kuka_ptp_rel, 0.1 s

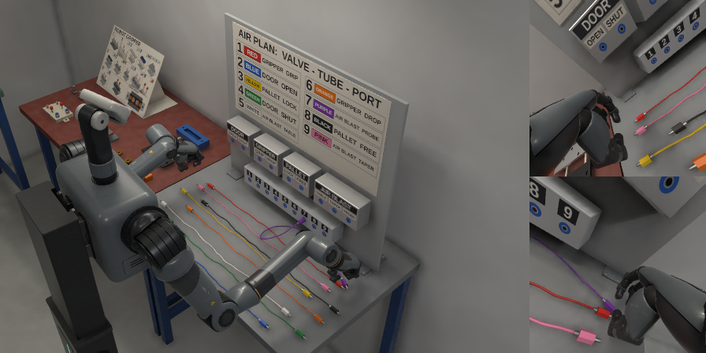R joints 14 15 -1 88 9 -66 13, 623 -330 46, -1 1 -100, 99 -12 -1, 8, tips 18 29 108, 26 64 109, 6 44 75, -13 40 67. L joints -8 21 3 123 13 -77 11, 493 364 120, 3 5 -100, -99 -10 -3, 9, tips 17 -29 108, 25 -64 109, 6 -44 75, -13 -40 67. Torso joints 763. Base. Camera -334 -1164 1485, 47 61 -63, 79 -61 0

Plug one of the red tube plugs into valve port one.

R: GRIP(8.0)
L: PTP_REL {A1 0.16, A2 -0.03, A3 1.10, A4 -0.55, A5 0.62, A6 -0.39, A7 0.55}
L: GRIP(8.8)
